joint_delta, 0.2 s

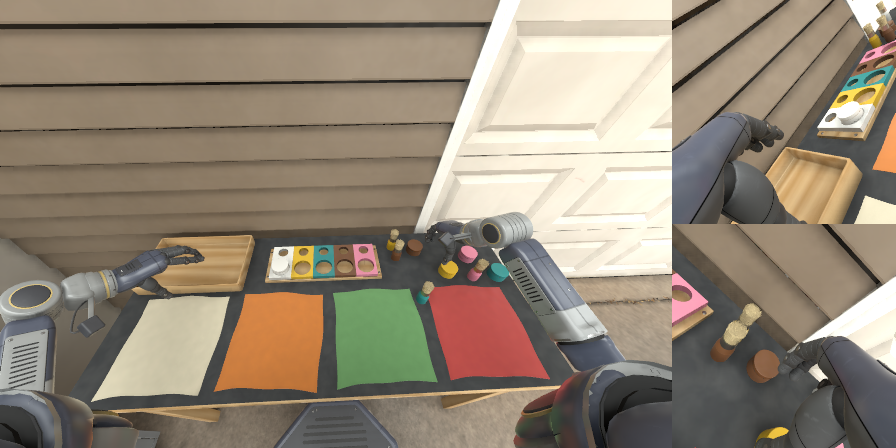R joints 72 53 -75 96 50 -68 4, 521 -328 129, 0 0 -100, 99 16 0, 70, tips 15 4 125, 24 89 126, 6 89 125, -10 40 66, -21 39 60. L joints 96 43 -66 88 96 -77 -66, 442 386 153, 32 -27 -91, -69 58 -42, 96, tips 15 12 123, 21 -106 124, 4 -106 125, -13 -107 122, -28 -104 102. Torso joints 610. Base. Camera 113 -3 673, 70 -3 -72, -4 -100 0

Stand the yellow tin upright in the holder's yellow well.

R536513510451543519426501t500500500i500500500m500499500r500500499l500500500 B500500500
